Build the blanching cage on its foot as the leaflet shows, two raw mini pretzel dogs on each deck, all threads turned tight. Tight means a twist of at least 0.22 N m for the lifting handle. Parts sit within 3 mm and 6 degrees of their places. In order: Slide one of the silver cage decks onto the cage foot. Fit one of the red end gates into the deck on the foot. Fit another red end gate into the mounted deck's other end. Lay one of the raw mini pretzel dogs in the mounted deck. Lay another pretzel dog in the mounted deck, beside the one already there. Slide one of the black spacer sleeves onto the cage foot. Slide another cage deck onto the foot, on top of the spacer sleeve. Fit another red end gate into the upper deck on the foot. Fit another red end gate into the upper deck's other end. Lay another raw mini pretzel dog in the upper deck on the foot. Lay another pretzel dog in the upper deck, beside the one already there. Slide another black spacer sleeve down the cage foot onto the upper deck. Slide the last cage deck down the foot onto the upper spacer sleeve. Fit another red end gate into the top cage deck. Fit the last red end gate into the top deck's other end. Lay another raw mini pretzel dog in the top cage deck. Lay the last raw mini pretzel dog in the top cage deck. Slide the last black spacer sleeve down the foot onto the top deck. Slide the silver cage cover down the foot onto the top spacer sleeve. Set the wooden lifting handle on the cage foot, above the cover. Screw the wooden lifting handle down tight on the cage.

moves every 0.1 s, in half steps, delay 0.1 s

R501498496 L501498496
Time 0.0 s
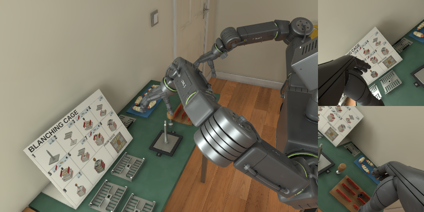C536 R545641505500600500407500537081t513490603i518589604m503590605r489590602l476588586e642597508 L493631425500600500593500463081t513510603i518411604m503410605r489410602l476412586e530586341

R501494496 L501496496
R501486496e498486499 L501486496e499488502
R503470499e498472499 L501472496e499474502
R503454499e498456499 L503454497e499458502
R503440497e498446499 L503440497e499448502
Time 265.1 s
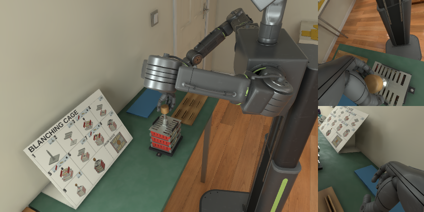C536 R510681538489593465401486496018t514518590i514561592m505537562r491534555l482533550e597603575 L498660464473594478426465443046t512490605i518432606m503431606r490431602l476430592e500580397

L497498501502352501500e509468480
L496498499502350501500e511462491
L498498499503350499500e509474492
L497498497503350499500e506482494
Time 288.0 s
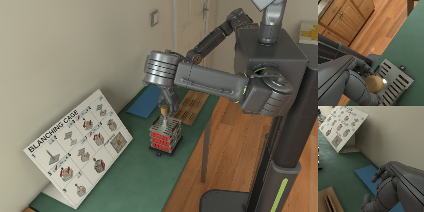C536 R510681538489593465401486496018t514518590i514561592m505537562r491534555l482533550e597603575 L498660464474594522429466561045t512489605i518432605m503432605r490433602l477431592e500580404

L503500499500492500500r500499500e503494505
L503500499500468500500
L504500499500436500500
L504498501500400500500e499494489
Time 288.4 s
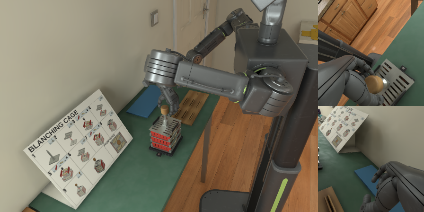C536 R510681538489593465401486496018t514518590i514561592m505537562r491534555l482533550e597603575 L498661464472594520424466555046t512490605i518432605m504432605r490431602l477430592e500580405

L505498504500372500500
L503498505500356500500e493512462
L503500505502350501500
L501500503502348501500e493516449
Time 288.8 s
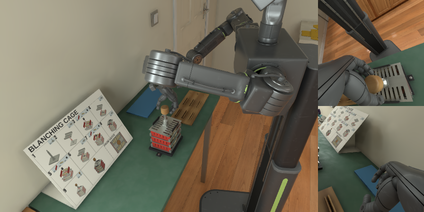C536 R510681538489593465401486496018t514518590i514561592m505537562r491534555l482533550e597603575 L498661464465594498406465496046t512490605i518432605m504432605r490431602l477430592e500579402

L499498504502346501500
L499498504503346499500
L497498503503348499500e507474473
L497498501503348499500e509470484
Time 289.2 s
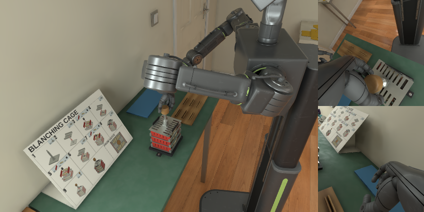C536 R510681538489593465401486496018t514518590i514561592m505537562r491534555l482533550e597603575 L498661464477594473440465428046t512490605i518432605m504432605r490431602l477430592e500579395

L496498499503348499500e508474482
L497498497502348501500e509474492
L497498497502348501500e506482500
L497498497502346501500e501498498
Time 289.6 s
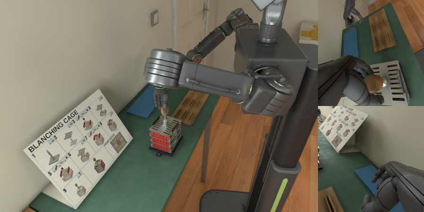C536 R510681538489593465401486496018t514518590i514561592m505537562r491534555l482533550e597603575 L498661464504594465512465407046t512490605i518432605m504432605r490431602l477430592e501574393

L497498497502346501500e497508503
L497498495503346503500e492522504
L498500493501346503500e492526512
L498500493501346503500
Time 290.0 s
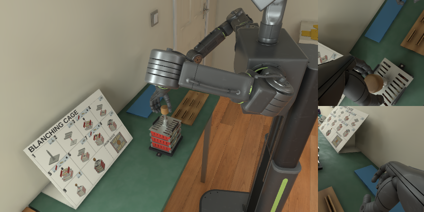C536 R510681538489593465401486496018t514518590i514561592m505537562r491534555l482533550e597603575 L498661464528594480576465446046t512490605i518432605m504432605r490431602l477430592e501574393

L501500492501346503500
L502500492500346500500
L505498491500354500500e507486551
L504498493500374500500e511478552
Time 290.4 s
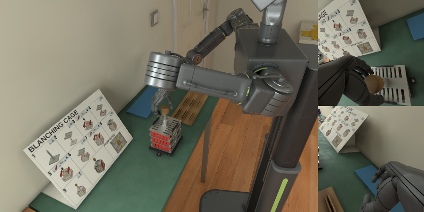C536 R510681538489593466401486496018t514518590i514561592m505537562r491534555l482533550e597603575 L498661464534594508592465520046t512490605i518432605m504432605r490431602l477430592e500577396

L504498493499402502500
L504498495497440501500
hold
hold
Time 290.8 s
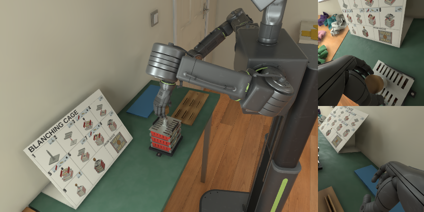C536 R510681538489593465401486496018t514518590i514561592m505537562r491534555l482533550e597603575 L498661464525594523570466562046t512490605i518432605m504432605r490431602l477430592e502575402

hold
hold
hold
Lt500495500i500505500m500504500r500504500l500505500
Lm500505500r500505500
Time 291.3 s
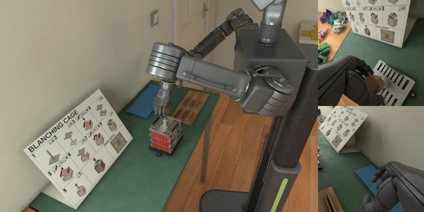C536 R510681538489593465401486496018t514518590i514561592m505537562r491534555l482533550e597603575 L498661464525594523569466564046t512490605i518432605m504432605r490431602l477430592e502574403

Lt500495500i500505500m500505500r500505500l500505500
Lt500496500i500504500m500505500r500505500l500505500
Lt500496500i500499500m500505500r500505500l500505500
Lt500499500i500499500m500505500r500505500l500505500
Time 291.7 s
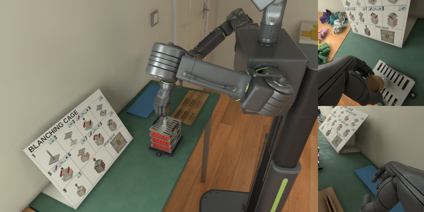C536 R510681538489593465401486496018t514518590i514561592m505537562r491534555l482533550e597603575 L498661464525594523569466564035t513485605i518437605m504438605r490438602l477437592e502574403

Lt500497500i500502500m500500499
Lt501493499i500504500m500501499r500502500
L503500499502508501500t500495499i500503500
L501500498502532501500t500495499i500504500m500503500r500502500l500501500
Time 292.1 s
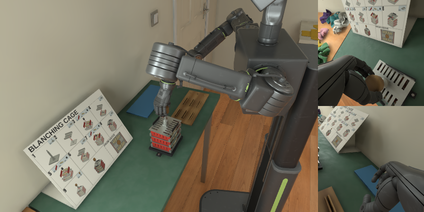C536 R510681538489593465401486496018t514518590i514561592m505537562r491534555l482533550e597603575 L498661464525594523569466564034t513483605i518436605m504438605r490442602l477441592e502574403

L500500500502564501500t500495499
L499500502500602500500t500494499i500505499e498498474
L499500504500630500500
L501500504500646500500e489524448
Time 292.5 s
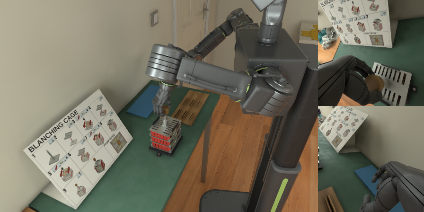C536 R510681538489593465401486496018t514518590i514561592m505537562r491534555l482533550e597603575 L498661464531594513587466536033t513483604i518437605m503439605r490444602l476442592e501574401

L503500505500652500500t500493499
L505500504502654501500t500492498m500503499
L505500504502654501500t500491498i500506499
L508500502502654501500e497522465
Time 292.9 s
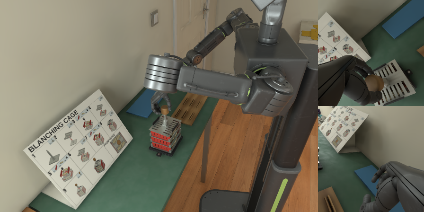C536 R510681538489593465401486496018t514518590i514561592m505537562r491534555l482533550e597603575 L498661464531594486586466461032t513483604i518437605m503439605r490444602l476442592e500578393

L508498502500654500500
L508498501500654500500
L509500499500654500500
L509500497503656499500
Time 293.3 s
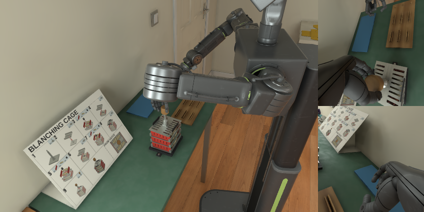C536 R510681538489593466401486496018t514518590i514561592m505537562r491534555l482533550e598603575 L498661464510594467529465411032t513482604i518437605m503438605r490444602l476442592e499581389

L509500497503656499500e491552503
L510500495503656499500e492546518
L509500492500656500500e494530532
L509500492500656500500e495528534
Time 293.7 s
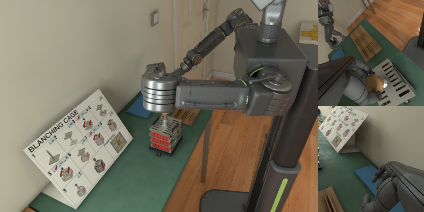C536 R510681538489593465401486496018t514518590i514561592m505537562r491534555l482533550e597603575 L498661464483594471453466419032t512482604i518437605m503438605r490444602l476442592e498589388

L507498492500656500500e497514541
L505500491500656500500e501486555
L504498489500654500500e506458559
L503498490500654500500e512438567
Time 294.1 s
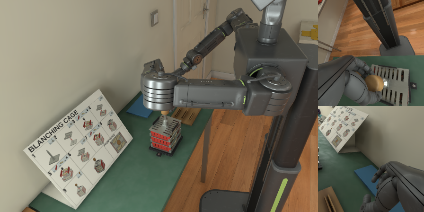C536 R510681538489593465401486496018t514518590i514561592m505537562r491534555l482533550e597603575 L498661464467594494408466481032t512483604i518437605m503438605r490444602l476442592e497592394

L501498490500646500500e516436562
L501498492500628500500e518438554
L499498491499598502500e516454543
L500498494499560502500e510472526
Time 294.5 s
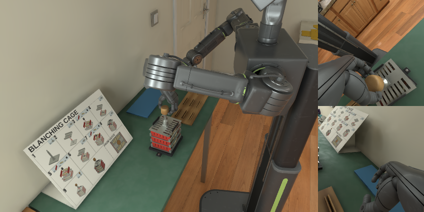C536 R510681538489593465401486496018t514518590i514561592m505537562r491534555l482533550e597603575 L498661464472594518420467550032t513483604i518437605m503439605r490444602l476442592e499582403

L501498496499530502500
L501498496
hold
hold
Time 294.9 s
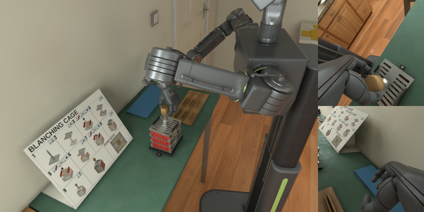C536 R510681538489593465401486496018t514518590i514561592m505537562r491534555l482533550e597603575 L498661464476594523431466564032t513483604i518437605m503439605r490444602l476442592e501579406

hold
Lt500495500i500503500m500502500
Lt500499500i500501500m500501500
Lt500501500i500499500m500499500r500499500l500499500
Lt500501500i500498500m500498500r500498500l500498500
Lt500502500i500498500m500497500r500497500l500497500
Lt500502500i500497500m500497500r500497500l500497500
Lt500505500i500496500m500495500r500492500l500492500
Li500497500r500490500l500491500
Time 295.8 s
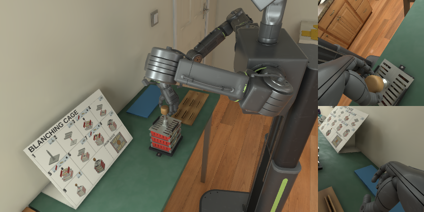C536 R510681538489593465401486496018t514518590i514561592m505537562r491534555l482533550e597603575 L498661464475594523431466564039t512486604i518434605m503435605r490440602l476438592e501579406

Ll500492500
hold
L503500499500492500500
L503500499500468500500
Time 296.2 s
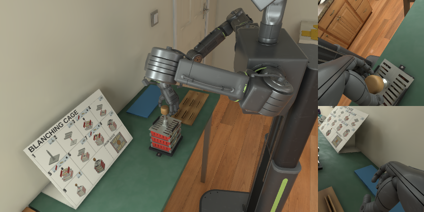C536 R510681538489593465401486496018t514518590i514561592m505537562r491534555l482533550e597603575 L498661464475594523431466564046t512490604i518432605m503432605r490431602l476429592e501579406

L504500501500436500500e500500494
L504498501502400501500e500494487
L503498503502374501500
L503498503502360501500e491514461
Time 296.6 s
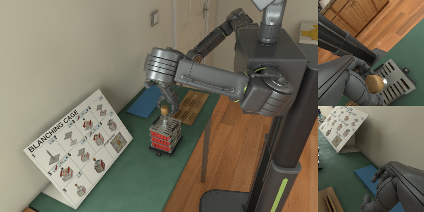C536 R510681538489593465401486496018t514518590i514561592m505537562r491534555l482533550e597603575 L498661464468594513414466537046t512490604i518432605m503432605r490431602l476429592e501579405

L501498503501354498500e490524455
L501500503501350498500e489526448
L497498503501350498500e495514452
L497498503503350499500e499500458
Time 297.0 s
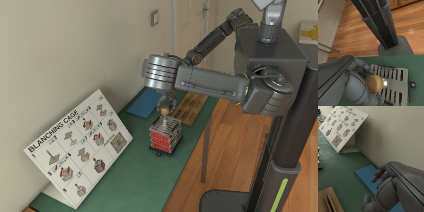C536 R510681538489593465401486496018t514518590i514561592m505537562r491534555l482533550e597603575 L498661464468594487413465464046t512490604i518432605m503432605r490431602l476429592e500580399

L497498503502350501500
L497498501502350501500e510464482
L498498499501350498500e511462491
L497498497503350499500e509472490
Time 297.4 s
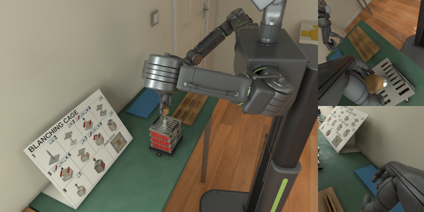C536 R510681538489593465401486496018t514518590i514561592m505537562r491534555l482533550e597603575 L498661464487594467467465412046t512490604i518432605m503432605r490431602l476429592e500578394

L497498497503350499500e506480494
L495498496502350501500e503492497
L497498497502350501500
L497498495502348501500e498508508
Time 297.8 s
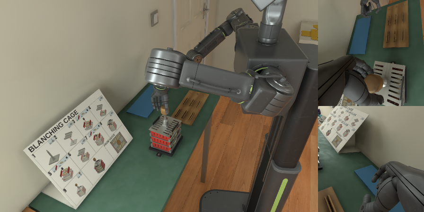C536 R510681538489593465401486496018t514518590i514561592m505537562r491534555l482533550e597603575 L498661464515594468540465415046t512490604i518432605m503432605r490431602l476429592e501574392

L498498493502348501500e493522508
L498498493502348501500e490530511
L501500492500356500500
L501500492499376502500
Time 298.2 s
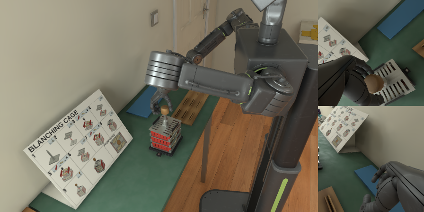C536 R510681538489593465401486496018t514518590i514561592m505537562r491534555l482533550e597603575 L498661464533594490589465471046t512490604i518432605m503432605r490431602l476429592e501576393

L502500492497404501500e501496530
L504498495499440502500e504490527
L503498497
hold
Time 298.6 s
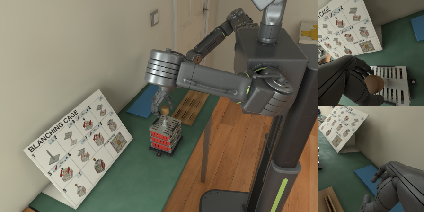C536 R510681538489593465401486496018t514518590i514561592m505537562r491534555l482533550e597603575 L498661464534594507592466518046t512490604i518432605m503432605r490431602l476429592e501576397

hold
hold
hold
L503500499498500499500t500494500i500505500m501505500r500504500l501504500
Lr500505500l501505500
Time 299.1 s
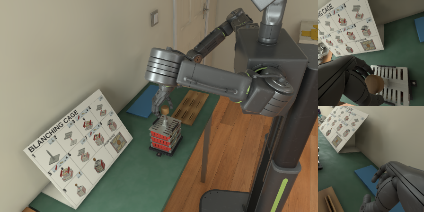C536 R510681538489593465401486496018t514518590i514561592m505537562r491534555l482533550e597603575 L498661464533594508592466520046t512490604i518432605m503432605r490431602l476429592e501576398

Lt500494500i500505500m500505500r500505500l500505500
Lt500495500i500505500m500505500r500505500l500504500
Li500499500m500505500r500505500l500505500
L503498499500502500500t501500500i499500500m500501500r500505500l500505500
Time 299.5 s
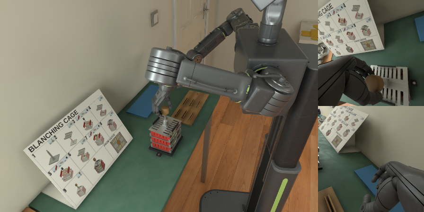C536 R510681538489593465401486496018t514518590i514561592m505537562r491534555l482533550e597603575 L498661464534594507592466521035t512484605i518436605m503438605r490437602l477435592e501576398

L503498499500516500500t501487497i499507499m500503499r500504500l500505500
L503498499500532500500t502474492i499515497m500507497
L502500501500554500500i500515497
L500500500501572498500t502475492i500516496m500509497r500501500l500502500e494518473
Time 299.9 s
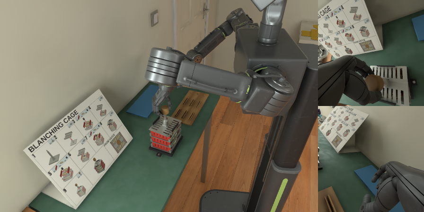C536 R510681538489593465401486496018t514518590i514561592m505537562r491534555l482533550e597603575 L498661464534594505593466515032t513482604i517436605m503439605r490442602l477441592e501576398

L499498502501584498500i500517496r500501500e491528463
L502498501501588498500t502474492m501509498
L502498501503578499500t502473491m501508498
L502500501503568499500i499517496
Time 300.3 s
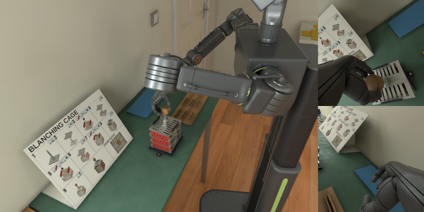C536 R510681538489593465401486496018t514518590i514561592m505537562r491534555l482533550e597603575 L498661464533594490591465477030t513481604i518437605m503440605r490444602l477442592e500579393

L502500501501560498500t501472490i499518496
L504500501500560500500
L504500501500562500500t501470488i500519495m501509497
L504500499501562498500t502468487i500521495m501510497e499508489
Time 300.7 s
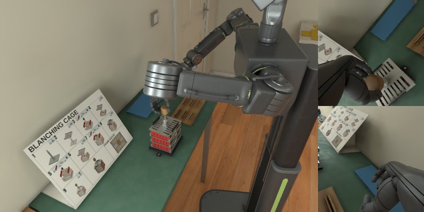C536 R510681538489593465401486496018t514518590i514561592m505537562r491534555l482533550e597603575 L498661464528594480577466446030t513481604i517437605m503439605r490444602l477442592e499581390

L504498499501560498500t502467486i499522494
L504498499501558498500
L504500499498556499500
L504500499498554499500i500522494m501511497
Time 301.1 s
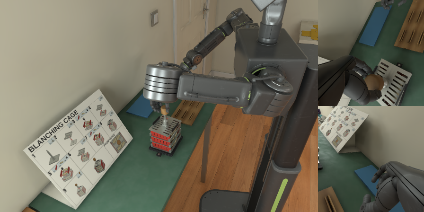C536 R510681538489593466401486496018t514518590i514561592m505537562r491534555l482533550e597603575 L498661464520594472555466424030t513480604i517437605m503439605r490444602l477442592e499582388

L504500499498554499500
L504500499499552497500e497512501
L504500499499550497500
L504500499499548497500
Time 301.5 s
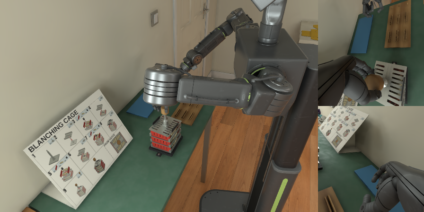C536 R510681538489593466401486496018t514518590i514561592m505537562r491534555l482533550e597603575 L498661464511594468531466411030t513480604i518437605m503439605r490444602l477442592e499584388

L505500497498540499500
L505500497498532499500
L505500497498522499500
L505500497498516499500
